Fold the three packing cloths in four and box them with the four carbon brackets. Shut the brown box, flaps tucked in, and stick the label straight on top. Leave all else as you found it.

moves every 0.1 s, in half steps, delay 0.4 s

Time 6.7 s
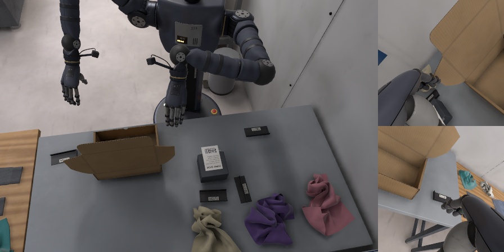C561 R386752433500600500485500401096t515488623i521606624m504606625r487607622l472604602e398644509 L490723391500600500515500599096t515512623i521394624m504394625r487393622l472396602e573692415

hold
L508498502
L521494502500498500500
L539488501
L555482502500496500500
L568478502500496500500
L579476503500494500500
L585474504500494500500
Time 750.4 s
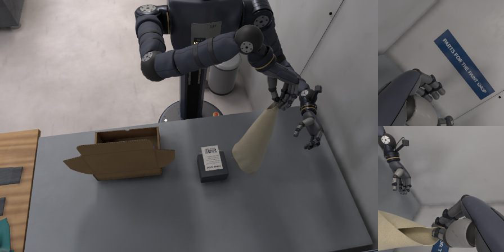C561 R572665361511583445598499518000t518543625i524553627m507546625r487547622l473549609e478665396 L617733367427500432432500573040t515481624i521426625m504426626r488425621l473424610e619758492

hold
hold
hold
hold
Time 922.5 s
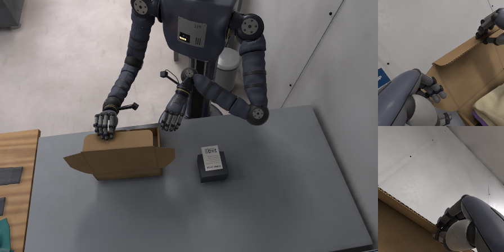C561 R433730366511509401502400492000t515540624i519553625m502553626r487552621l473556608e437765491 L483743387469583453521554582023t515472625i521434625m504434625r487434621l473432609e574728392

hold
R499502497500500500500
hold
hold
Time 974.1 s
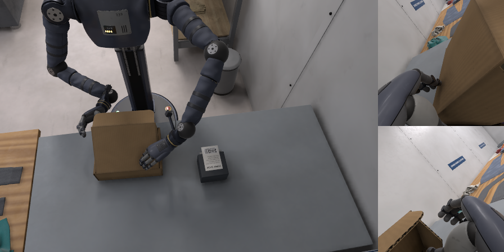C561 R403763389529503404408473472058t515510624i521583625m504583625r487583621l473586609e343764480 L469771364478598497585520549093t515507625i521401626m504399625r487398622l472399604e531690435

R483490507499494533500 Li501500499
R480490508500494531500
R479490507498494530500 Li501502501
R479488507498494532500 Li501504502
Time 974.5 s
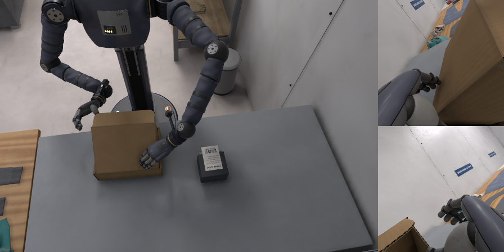C561 R398761396530507405413461469058t515510624i521583625m504583625r487583621l473586609e334760483 L469771364478598498585520549094t515507625i521398625m504399625r487398622l472399604e531690435

R479486506499494533500e455466491
R480484504499494533500
R482482500500494531500 Li501504502
R487482500500494531500 Li501504502
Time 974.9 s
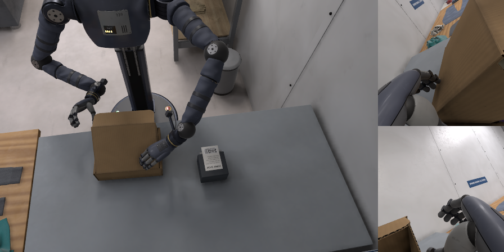C561 R394759398532515406428440466057t515510624i521583625m504583625r487583621l473586609e325755484 L469772364479598498585520549095t515507625i521396623m504399625r487398622l472399604e531690435

R492478498503494530500 Li501505502
R497472492509490527500
R500466487515488523500
R504458482519486520500 Li501505501
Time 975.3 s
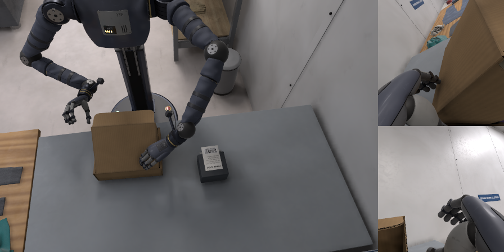C561 R390756399532523408446424463057t515510624i521583625m504583625r487583621l473586609e316748482 L469772364479598498585520549094t515507625i521397624m504399625r487398622l472399604e531690435

R512452479521484521500
R516448477521486521500
R516450477520486523500 Li501505501
R514448476520486523500
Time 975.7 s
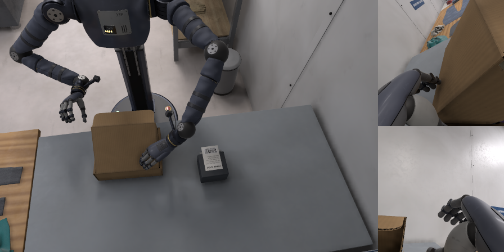C561 R389751398532535412465418455057t515511624i521583625m504583625r487583621l473586609e309740480 L469771364478598498585520549094t515507625i521398625m504399625r487398622l472399604e531690435

R516450477521486521500e487452449
R525454481521486521500e499464442 Li500506502
R538462485521486521500
R559478493520490519500
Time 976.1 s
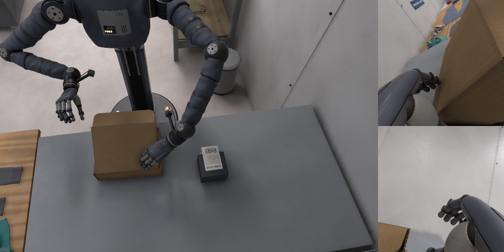C561 R392741393534553422484422440057t515511624i521583625m504583625r487583621l473586609e304732474 L469771364478598498585520549094t515507625i521398625m504399625r487398622l472399604e531690435

R573492500518494518500
R580502506514496516500
R580502506513496515500e588532425 Li502506502
R579504507514496513500e591522429
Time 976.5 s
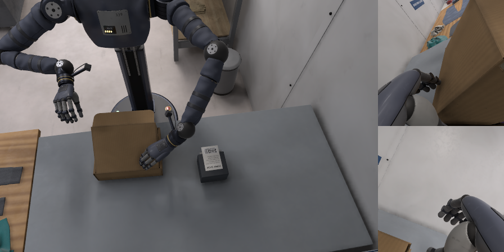C561 R396733390532567433500429429057t515511624i521583625m504583625r487583621l473586609e304725462 L469771364479598498585520549094t515507625i521398625m504399625r487398622l472399604e531690435

R577502506514498513500e595518433
R577504506514498513500e599514439 Li501506501
R580502506514496513500
R580504506514496513500 Li501504501
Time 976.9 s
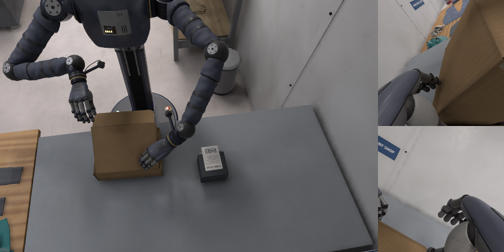C561 R413732391525579444513440421057t515511624i521583625m504583625r487583621l473586609e320733446 L469771364478598498585520549094t515507625i521398626m504399625r487398622l472399604e531690435

R578504505514498513500 Li501501500
R573508505513498515500 Li502501499
R568512507514496516500e581488475 Li502500499
R558522508514498513500e565492485 Li502498498
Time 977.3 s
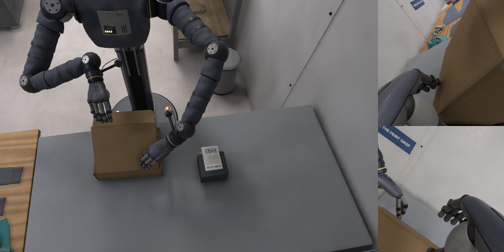C561 R429733392518586453520450416057t515511624i521583625m504583625r487583621l473586609e341736433 L469771364478598498585520549093t515507625i521400626m504399625r487398622l472399604e531690435

R547528508511500510500e552498494 Li502497498
R535528506508500506500
R522520504506500505500 Li501501499
R510510503 Li501502500
